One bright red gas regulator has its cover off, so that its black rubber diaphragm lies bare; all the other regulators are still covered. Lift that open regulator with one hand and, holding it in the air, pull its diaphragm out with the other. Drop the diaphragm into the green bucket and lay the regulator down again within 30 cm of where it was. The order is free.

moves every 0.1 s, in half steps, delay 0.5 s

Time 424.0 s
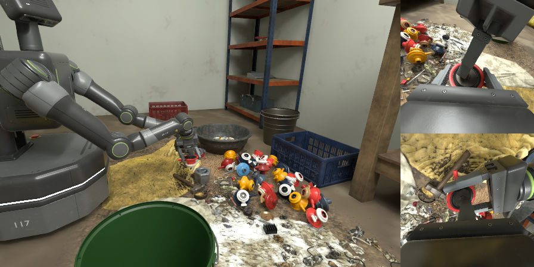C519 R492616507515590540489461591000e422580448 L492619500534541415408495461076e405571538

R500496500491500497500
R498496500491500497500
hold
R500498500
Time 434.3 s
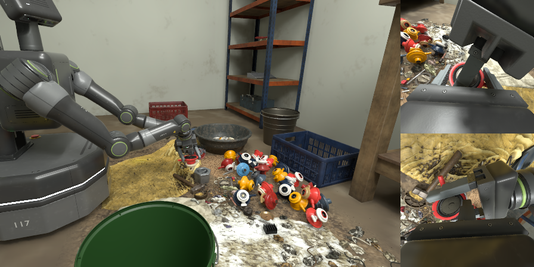C519 R491618514517587546488456589000e420580451 L492619500534541415408495461076e405571538

R503498481494500499500
hold
hold
R501500494
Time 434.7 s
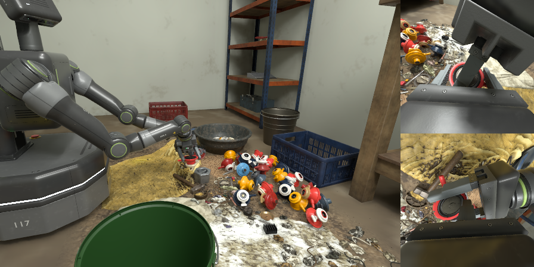C519 R491618513517587546487455589000e420581450 L492619499534540415408495461076e405571538

hold
R500498498494500499500
R500496500487500498500
R499492504481500497500
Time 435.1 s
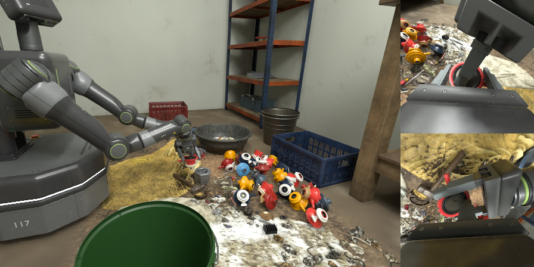C519 R491617511517588545487457589000e420582449 L492619499534541415408495461076e405571538

R499488508481500497500
R499488514
R499492516502500500500
R499496514508500501500
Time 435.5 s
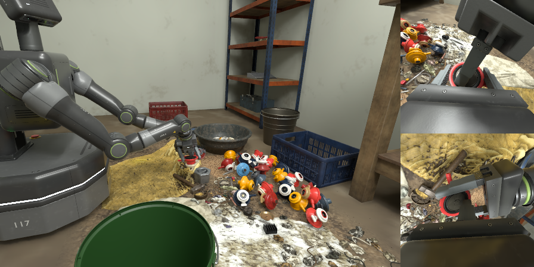C519 R491617510518589543487459590000e420581450 L492619499534541415408495461076e405571538

R498498513508500501500
hold
R498498502
hold
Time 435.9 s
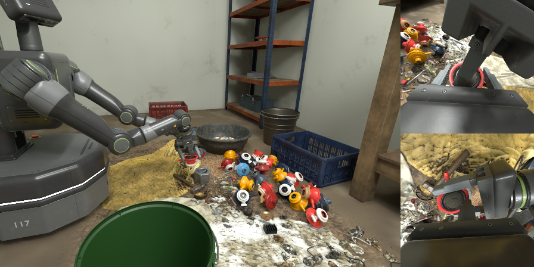C519 R491616512519592534487468594000e421578454 L492619500534541415408495461076e405571538

hold
R500500500496500499500
R500504502489500498500
R501504504487500498500
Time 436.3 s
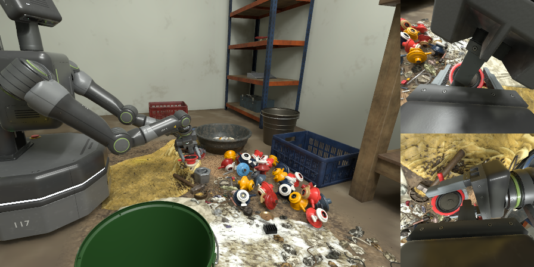C519 R491615515518591538487464592000e421578455 L492619500534541415408495461076e405571538

R502506502489500498500
R502508498
R499510496498500500500
R499506494
R501504492
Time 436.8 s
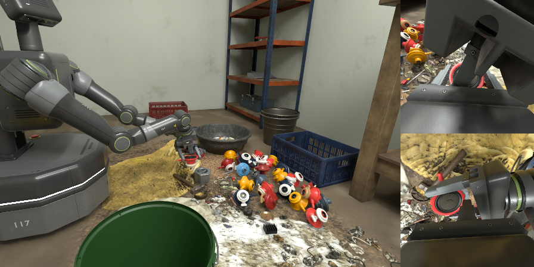C519 R491616515519592533486469594000e421577456 L492619500534541415408495461076e405571538

R502502489
R501502486
R503502483
R501500486498500498500
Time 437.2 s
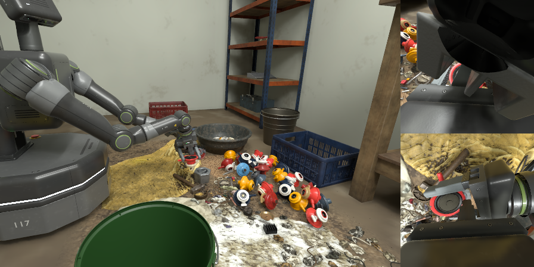C519 R491618515519594530486473595000e421576457 L492619500534541415408495461076e405571538

R503500481496500499500
R501500482
hold
hold
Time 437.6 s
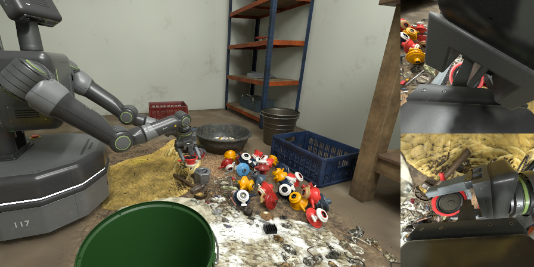C519 R491618514519593530486472595000e421576457 L492619499534541415408495461076e405571538

hold
R500492500
R499484506502500500500
R497484515508500501500
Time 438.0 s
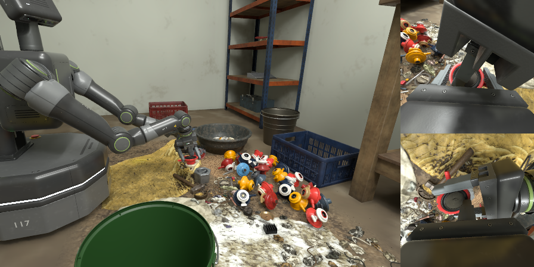C519 R492618511520594529486473595000e421577455 L492619499534541415408495461076e405571538

R495492517513500502500
R496496513513500502500
R495498509508500501500
hold
R498498502502500500500
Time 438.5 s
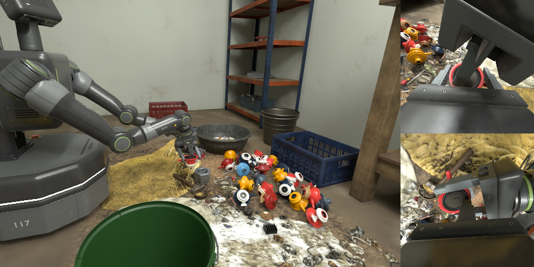C519 R492616512520594529486473595000e421577456 L492619500534541415408495461076e405571538

hold
hold
R500506500504500501500
R500512502506500501500
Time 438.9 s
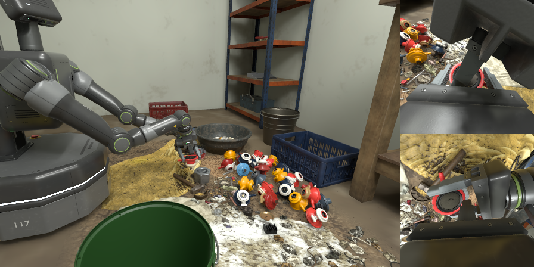C519 R491615514519591537487466593000e421578455 L492619500534541415408495461076e405571538

R500512500504500501500
R500508500
R500506498
hold
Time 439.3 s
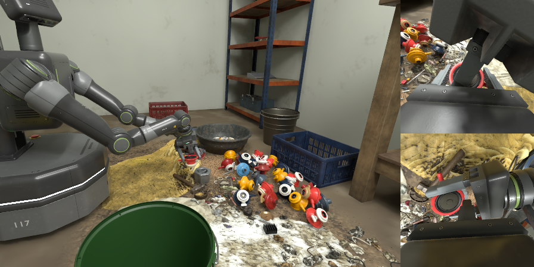C519 R491615515519591537487465593000e420578455 L492619500534541415408495461076e405571538

R501502494
R501502492
R502502489
R502502487
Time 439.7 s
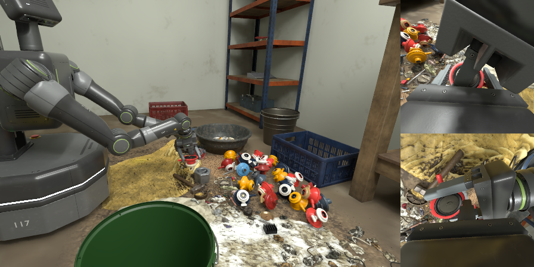C519 R491618515518590540487462591000e420578454 L492619500534541415408495461076e405571538

R501500486498500498500
R503500483496500499500
R503498483494500499500
R503498481
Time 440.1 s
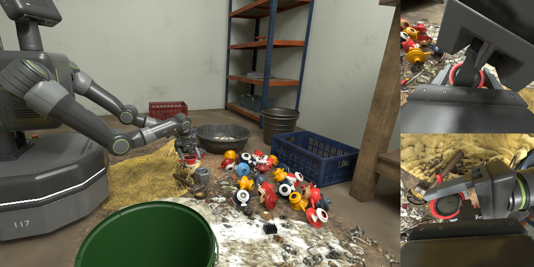C519 R491618515518590541487461591000e420579453 L492619499534541415408495461076e405571538

R503498483494502499500
hold
hold
hold
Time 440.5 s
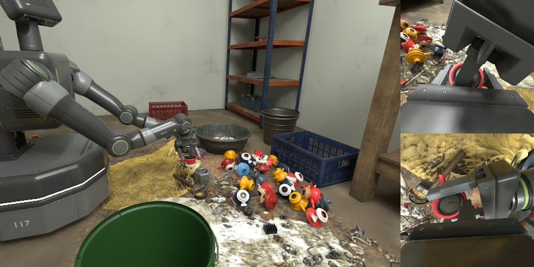C519 R491618513518590541487461591000e420579453 L492619499534541415408495461076e405571538

R498496502
R498490511
R495492517
R495498519
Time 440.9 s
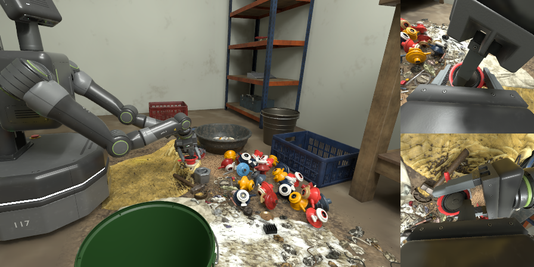C519 R492617511518591538487464592000e420579452 L492619499534541415408495461076e405571538

R496500513
hold
hold
R500498500
hold
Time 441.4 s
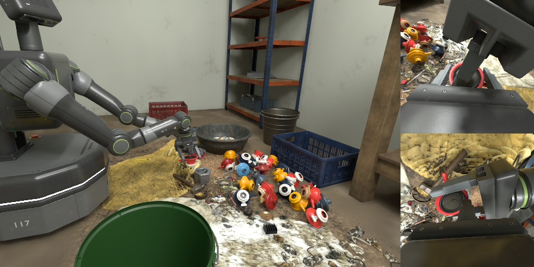C519 R491616513518591537487465593000e420578454 L492619500534541415408495461076e405571538

R502502498
R502506498
R500506498
R500506498
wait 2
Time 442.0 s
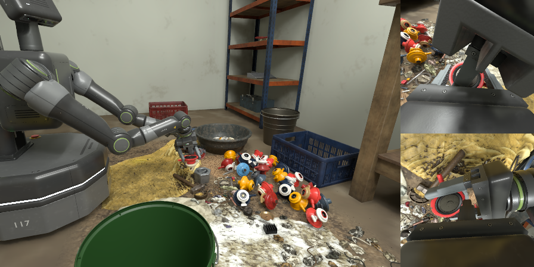C519 R491617515518591537487465593000e420578455 L492619500534541415408495461076e405571538

R501502496
R501502492
R502500489
R503500491
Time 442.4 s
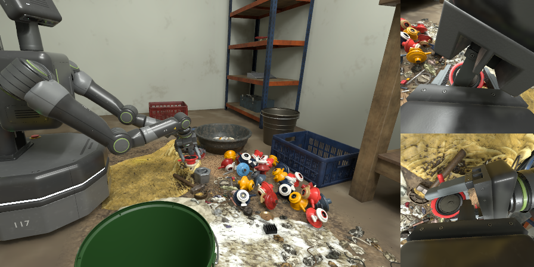C519 R491618515518591537487465593000e420578454 L492619500534541415408495461076e405571538

R502500489498500498500
R502500487496500499500
R501500486494500499500
R501500484493500497500
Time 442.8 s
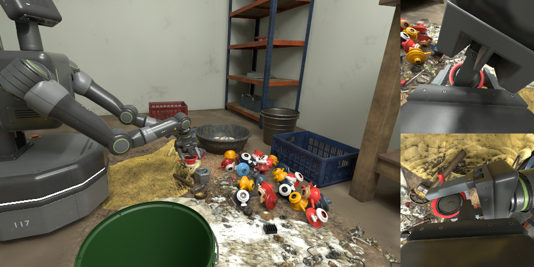C519 R491618514518591538487464593000e420578454 L492619499534541415408495461076e405571538

R501500486
R501502492496500501500
R501502494
hold
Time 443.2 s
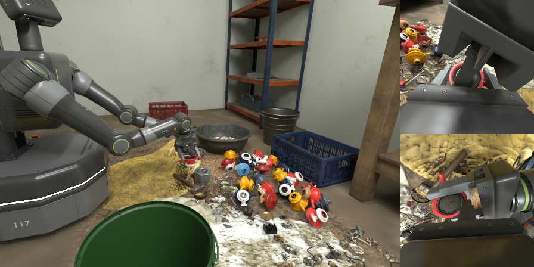C519 R491618513518591537487465593000e420579454 L492619499534540415408495461076e405571538

R501500496
R500494500504500499500
R499490506510500500500
R498492513514500501500
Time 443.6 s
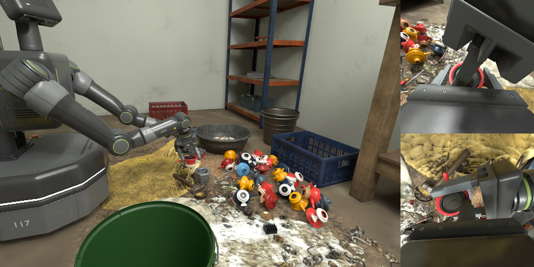C519 R491618512519592535486467594000e420579454 L492619499534541415408495461076e405571538

R499496514517500503500
R498500511513500502500
R499504504506500501500
R498506502
R498506500502500500500
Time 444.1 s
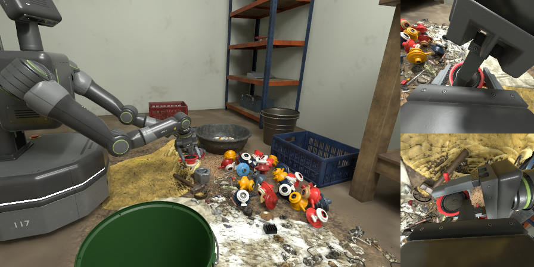C519 R491617512519591538487464592000e420579453 L492619500534541415408495461076e405571538

R498504498
hold
hold
R499502496
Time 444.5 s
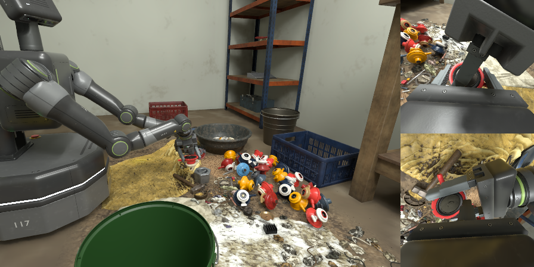C519 R491617514517587546487456589000e420580451 L492619500534541415408495461076e405571538

R499502494
R499502492
R498502490
hold
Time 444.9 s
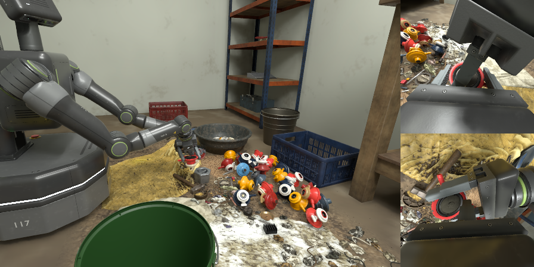C519 R491618514517587547487455588000e420580451 L492619500534541415408495461076e405571538

hold
hold
R501500492
R500500488496500501500
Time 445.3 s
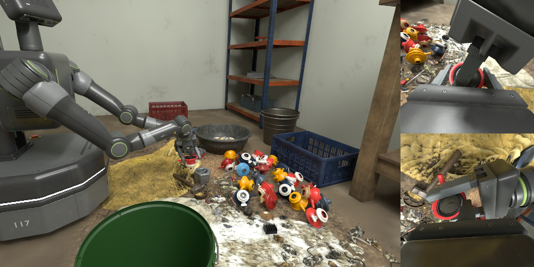C519 R491618514517586547487454588000e420581451 L492619499534541415408495461076e405571538

R500500486
R500500486494500499500
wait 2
R501500486492500499500
R502500479488502500500
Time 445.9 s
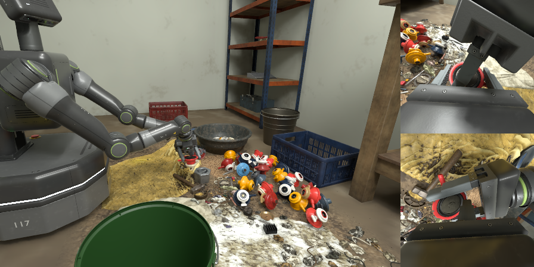C519 R491618513517586547487454588000e420581450 L492619499534540415408494461076e405571538

R502500477486502499500
R504500477484500499500
hold
hold
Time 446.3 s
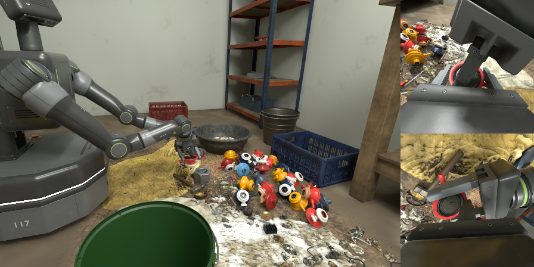C519 R491618513518587546487456589000e420581450 L492619498534540415408495461076e405571538

hold
hold
R501492494
R501484492
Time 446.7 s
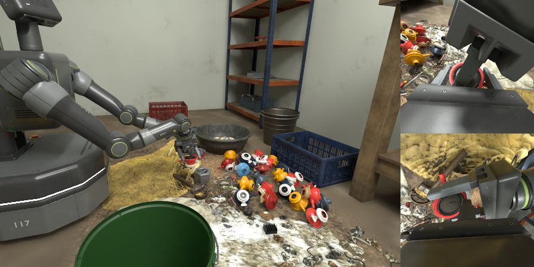C519 R492617511519590540486462592000e420580451 L492619498534540415408495461076e405571537

R507482481
R510486464
R510490455
R509494460
